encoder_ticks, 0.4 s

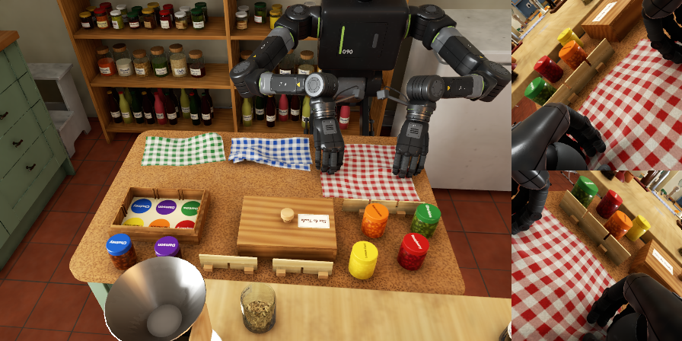R joints 81 31 -63 91 49 -77 40, 622 -112 874, 4 1 -100, 97 23 4, 14, tips 16 34 123, 21 60 124, 4 65 125, -13 59 122, -27 61 110. L joints 85 26 -69 88 52 -74 41, 625 69 874, 3 -1 -100, -96 29 -3, 16, tips 15 -32 123, 21 -60 123, 4 -64 124, -13 -63 122, -28 -65 110. Torso joints 191. Base. Camera 1471 -218 1590, -75 -10 -66, -10 99 -3
2967,2404,1328,3089,2610,1175,2503,14,16,34,123,21,60,124,4,65,125,-13,59,122,-27,61,110,3013,2348,1266,3044,2635,1201,2513,16,15,-32,123,21,-60,123,4,-64,124,-13,-63,122,-28,-65,110,191,0,0,2048

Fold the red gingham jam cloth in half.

2967,2405,1329,3092,2609,1174,2505,25,15,25,125,21,66,126,4,67,125,-13,66,122,-28,69,109,3014,2349,1268,3048,2635,1198,2514,26,15,-26,125,21,-67,125,4,-66,125,-13,-67,122,-28,-69,110,190,0,0,2048
